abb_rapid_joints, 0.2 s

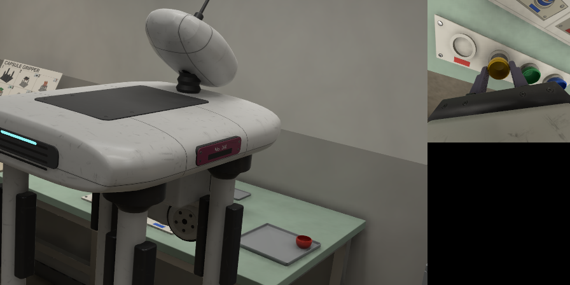R joints -101 98 89 85 82 92 160, 539 490 918, 0 0 -100, 59 -80 0, 45. Torso joints 594. Base. Camera -848 -763 1610, 80 54 -26, 58 -81 10
MoveAbsJ [-101.5,98.0,88.9,85.2,82.3,91.9,159.6], vmax, fine, tool0;
g_MoveTo 44.9;
Set_torso [594.2];
Set_base [0.0,0.0,0.0];

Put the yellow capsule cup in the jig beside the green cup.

MoveAbsJ [-101.6,96.8,90.0,85.6,83.3,90.7,159.4], vmax, fine, tool0;
g_MoveTo 43.9;
Set_base [0.0,0.1,0.0];
